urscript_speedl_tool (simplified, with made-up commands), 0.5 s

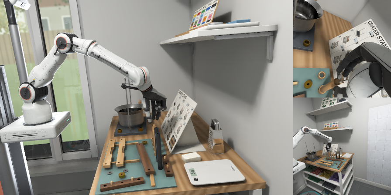R 4 382 1184, 0 100 0, 50 0 87, 38, tips 21 37 176, 34 96 178, 9 96 178, -14 57 94, -30 56 84. Base. Camera 554, -2 21 98, 100 8 0

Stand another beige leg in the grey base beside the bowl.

speedl(in_tool([-0.003, 0.000, 0.084, 0.00, -0.01, 0.00]), a=5)
rq_move(198)
set_thumb([0.002, 0.011, 0.000])
set_index([0.000, -0.009, -0.001])
set_middle([0.000, -0.007, -0.001])
set_ring([0.000, 0.000, -0.003])
set_little([0.000, 0.000, -0.002])
set_base([0.000, 0.000, 0.000])
